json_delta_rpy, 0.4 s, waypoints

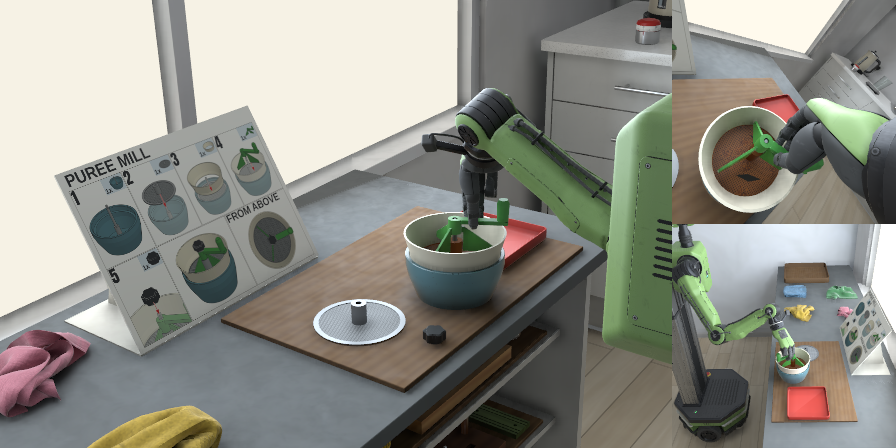R 560 -431 146, 0 0 -100, 53 -85 0, 10, tips 15 32 124, 23 58 126, 5 57 125, -10 41 58. Base. Camera -189 808 764, 59 -70 -40, -78 -62 -5

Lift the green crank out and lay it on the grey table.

{"arm": {"position": {"x": 1.0, "y": 1.8, "z": 54.9}, "rotation": {"roll": -0.1, "pitch": 0.1, "yaw": 0.5}, "grip": 0.00, "thumb": {"thumb_x": 3.2, "thumb_y": 27.4, "thumb_z": -11.7}, "index": {"index_x": -2.2, "index_y": -16.0, "index_z": -6.8}, "middle": {"middle_x": -0.2, "middle_y": -12.0, "middle_z": -5.9}, "ring": {"ring_x": 0.0, "ring_y": 0.2, "ring_z": -0.3}}}
